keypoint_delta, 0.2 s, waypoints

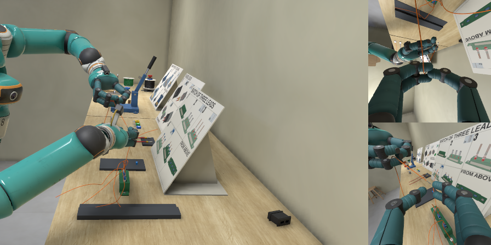R -143 261 974, 17 14 98, 96 22 -20, 11, tips 0 -14 146, 12 13 147, -12 14 146. L -174 191 1020, 52 45 -73, 82 -1 58, 0, tips 0 5 129, 12 -2 130, -12 -2 130. Base. Camera 435, 2 22 98, 100 -9 0

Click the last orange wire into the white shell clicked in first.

R495505506507490502515493498t500500500i500500499m500500500 L500500500504500502496500497t500497498i500503498m500503498 B500500500
